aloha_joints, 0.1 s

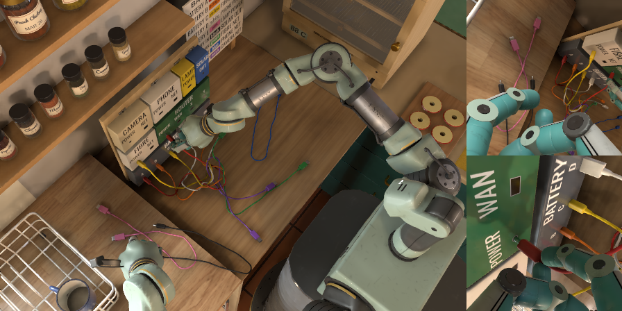R joints 110 11 -124 87 -114 39 95, 657 37 163, 55 34 -77, -83 33 -45, 13, tips 0 27 100, 8 1 144, -9 2 145. L joints 128 77 -107 121 -108 77 0, 485 339 298, 58 -27 -77, 70 -32 64, 20, tips 0 -28 101, 12 -7 146, -11 -7 146. Torso joints 388. Base. Camera 148 435 1333, 27 -36 -89, -77 -64 2
[2.231, 1.351, -1.869, 2.113, -1.893, 1.342, -0.003, 0.14, 0.000, -0.028, 0.101, 0.012, -0.007, 0.146, -0.011, -0.007, 0.146, 1.924, 0.184, -2.170, 1.511, -1.994, 0.679, 1.660, 0.09, 0.000, 0.027, 0.100, 0.008, 0.001, 0.144, -0.009, 0.002, 0.145, 0.388, 0.000, 0.000, 0.000]

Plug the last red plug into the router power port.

[2.230, 1.351, -1.869, 2.112, -1.893, 1.341, -0.003, 0.14, 0.000, -0.028, 0.101, 0.012, -0.008, 0.146, -0.011, -0.007, 0.146, 1.924, 0.187, -2.169, 1.501, -1.981, 0.677, 1.642, 0.00, 0.000, 0.027, 0.100, -0.005, 0.000, 0.137, 0.005, -0.002, 0.137, 0.388, 0.000, 0.000, 0.000]
